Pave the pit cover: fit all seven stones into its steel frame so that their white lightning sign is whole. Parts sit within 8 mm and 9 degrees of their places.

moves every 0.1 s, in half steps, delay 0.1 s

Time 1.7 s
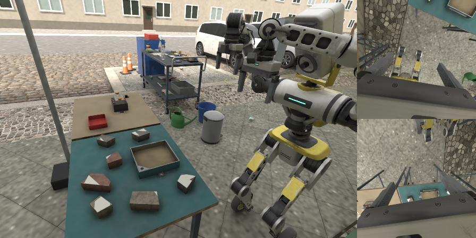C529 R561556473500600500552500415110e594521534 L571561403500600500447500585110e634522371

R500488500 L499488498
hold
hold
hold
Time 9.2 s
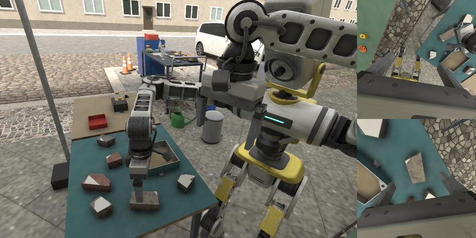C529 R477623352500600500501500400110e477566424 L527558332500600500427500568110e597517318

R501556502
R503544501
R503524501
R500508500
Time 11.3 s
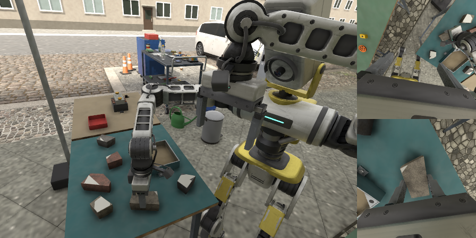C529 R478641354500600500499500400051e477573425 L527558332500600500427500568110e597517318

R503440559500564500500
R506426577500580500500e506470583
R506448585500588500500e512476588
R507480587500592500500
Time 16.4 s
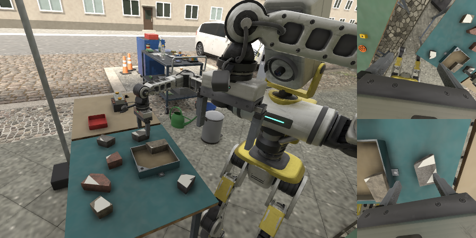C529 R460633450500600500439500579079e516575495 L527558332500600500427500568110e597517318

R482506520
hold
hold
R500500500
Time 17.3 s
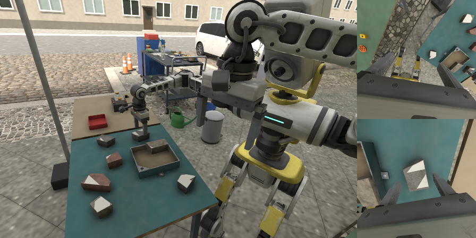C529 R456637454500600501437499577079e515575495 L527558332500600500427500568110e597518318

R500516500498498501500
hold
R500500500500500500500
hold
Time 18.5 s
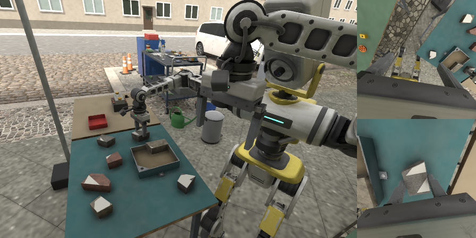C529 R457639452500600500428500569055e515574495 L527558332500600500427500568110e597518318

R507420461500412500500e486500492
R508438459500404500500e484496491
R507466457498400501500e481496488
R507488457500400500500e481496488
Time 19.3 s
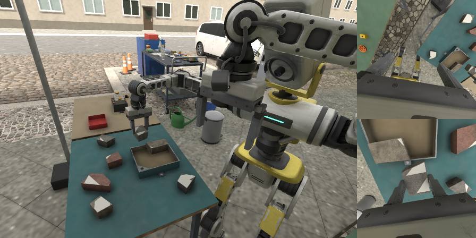C529 R460625434500600500421500438055e507574490 L527558332500600500427500568110e597517318

R507498457500400500500
R507498457500400500500
R508500459500400500500
R507500461500404500500
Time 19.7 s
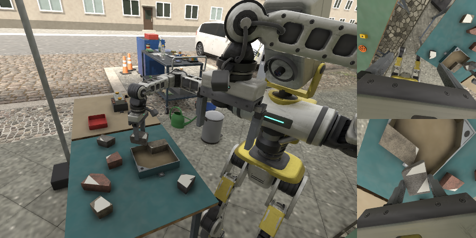C529 R461625425500600500485500401055e502572486 L527558332500600500427500568110e597517318

R506500464500414500500
R505500473500436500500
R504500482500458500500
R503498490500478500500
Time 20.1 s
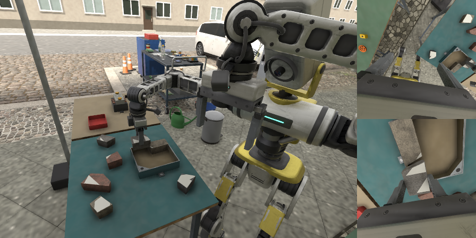C529 R463626418500600500541500409055e497572482 L527558332500600500427500568110e597517318

hold
hold
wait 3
R501496502
hold
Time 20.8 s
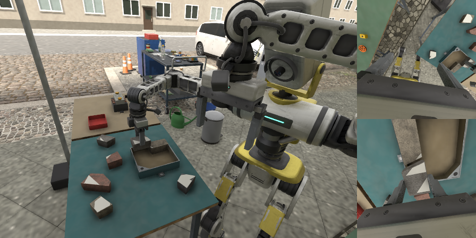C529 R463626417500600500546500411055e497572481 L527558332500600500427500568110e597517318

hold
R500498500
hold
R500500500
R499506498
R499514498
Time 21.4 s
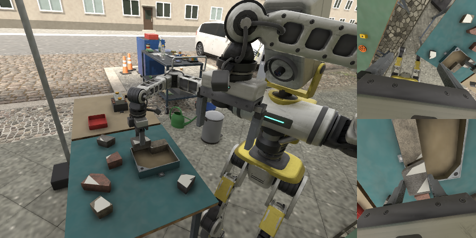C529 R463626417500600500546500411055e497572481 L527558332500600500427500568110e597517318

R500524500
R500530500
R500532500
R500528500
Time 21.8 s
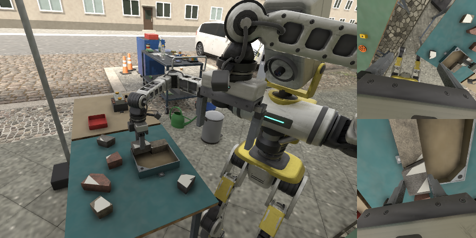C529 R462633417500600500546500411055e497572481 L527558332500600500427500568110e597517318

R502522499
R500514500
R500508500
hold
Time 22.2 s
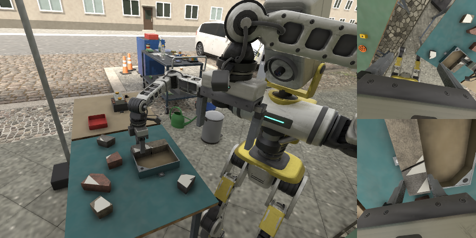C529 R463637417500600500546500411055e496572480 L527558332500600500427500568110e597517318

R500500500
hold
hold
R500500500500500500523
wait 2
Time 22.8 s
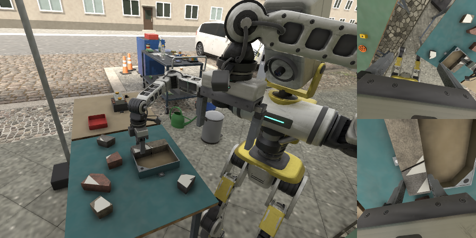C529 R463638417500600500546500411069e496572480 L527558332500600500427500568110e597517318

hold
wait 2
R500486500
R499470496
R487470482500506500500
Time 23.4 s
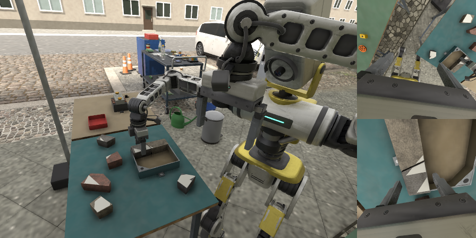C529 R463637417500600500546500411078e496572480 L527558332500600500427500568110e597517318

R473480461500512500500
R455490438500520500500
R443498423500526500500e447492422 Le502500499
R438500414500530500500
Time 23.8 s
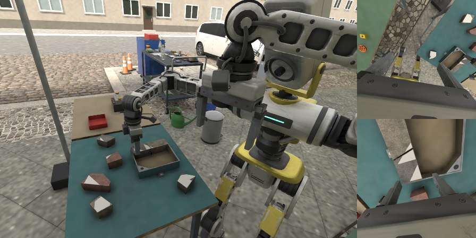C529 R457632409500600500538500408078e490572473 L527558332500600500427500568110e597517318

R435498413498530501500
R437504413500530500500
R435506413500530500500
R439510416499528503500
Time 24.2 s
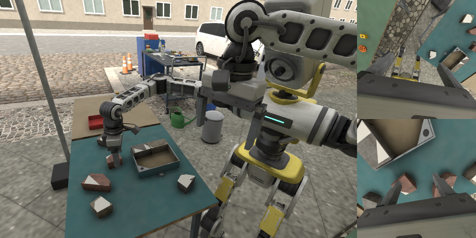C529 R443632390501600500517500401078e480571452 L527558332500600500427500568110e597517318

R446512424499524503500
R459510443500518500500
R473508463500512500500
R487506483
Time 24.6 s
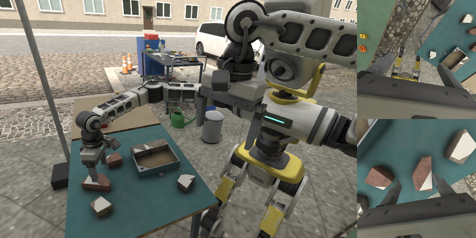C529 R432634374501600500498500400078e477572430 L527558332500600500427500568110e597517318

R496504495499502503500
hold
R501500502500500500500
hold
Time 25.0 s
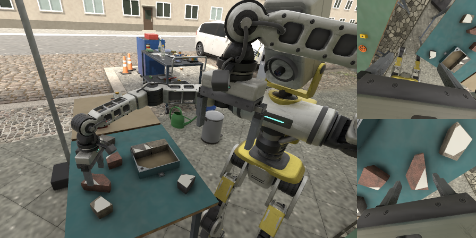C529 R430635372500600499495499400078e477573427 L527558332500600500427500568110e597517318

R500502500
R498512501
R498524501
R500530500
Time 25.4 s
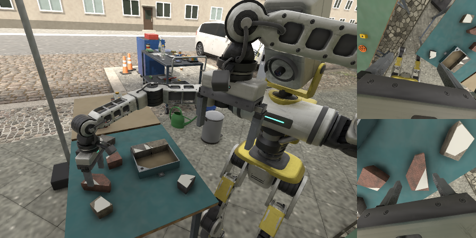C529 R430636372500600499496500400078e477573426 L527558332500600500427500568110e597517318

R500528500
R500516500
hold
hold
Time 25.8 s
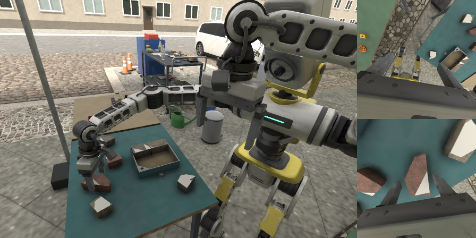C529 R430641372500600500496500400078e477575426 L527558332500600500427500568110e597517318

hold
R500500500500500500460
R500500500500500500460
R500500500500500500460
R501500502500500500490
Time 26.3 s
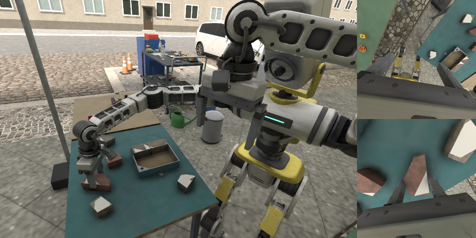C529 R430641372500600500496500400055e477575426 L527558332500600500427500568110e597517318

R506490504500512500490e500488513
R517476511500530500490e497478527
R531450514498552501500
R546420521500572500500
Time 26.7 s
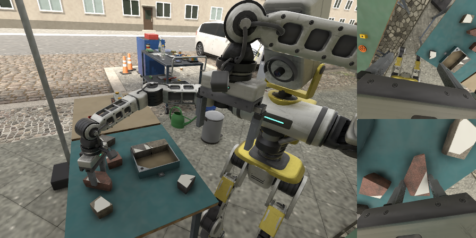C529 R433638373500600500480500402055e477573428 L527558332500600500427500568110e597518318

R554420524500584500500
R557450526500590500500
R557478528500592500500
R557490528500594500500
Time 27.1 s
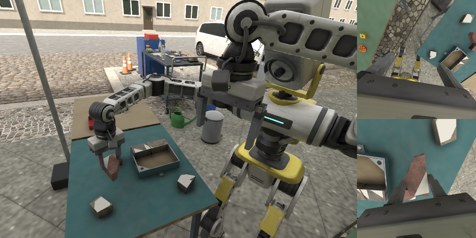C529 R444626379500600500426500433055e478568441 L527558332500600500427500568110e597518318

R557494528500594500500
R557496528500592500500
R557500528500592500500
R557502528498594501500e515496539
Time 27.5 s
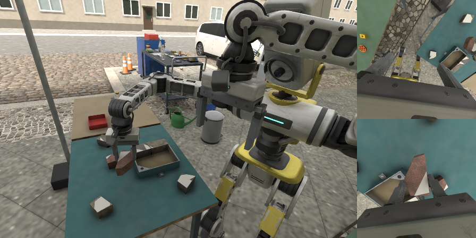C529 R457625385499600500400499497055e480568452 L527558332500600500427500568110e597518318

R557504528500594500500
R557506528499594498500
R556508528499590498500
R552510525500584500500
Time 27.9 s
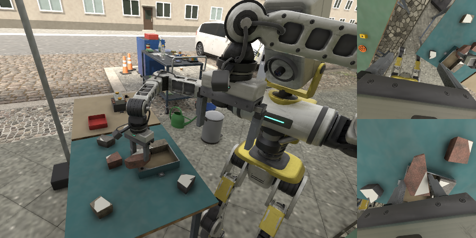C529 R469627391500600500422500562055e484569461 L527558332500600500427500568110e597517318

R542508521500570500500
R529506515500550500500
R518502508500530500500
hold
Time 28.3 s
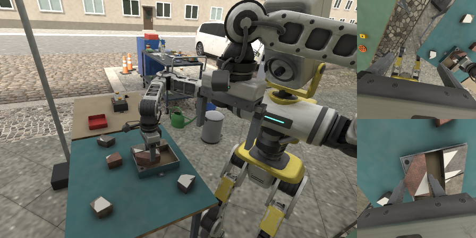C529 R477629396499600500458500591055e487570467 L527558332500600500427500568110e597517318

R502498499502502499500
hold
R500498500500500500500
R500500500
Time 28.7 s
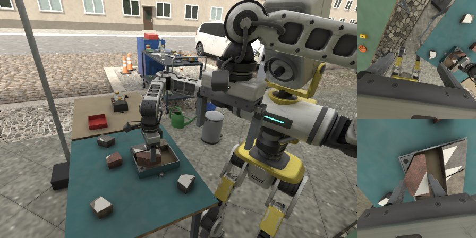C529 R478629396500600501460499592055e486570467 L527558332500600500427500568110e597517318

R499506498500502500500
R499512496500504500500
R499516498
R500518500
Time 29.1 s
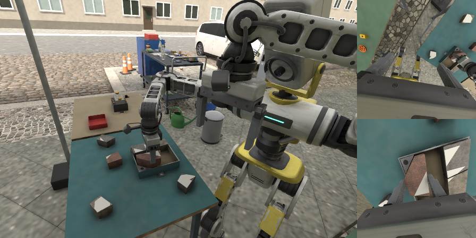C529 R478632395500600500462500592055e486571466 L527558332500600500427500568110e597517318

R500520500
R500520500
R500516500
R500510500
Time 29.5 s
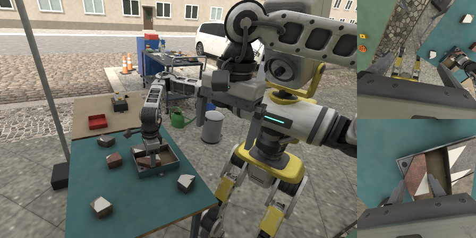C529 R478637395500600500462500592055e486572466 L527558332500600500427500568110e597517318

R500504500
hold
hold
R500500500500500500523
hold
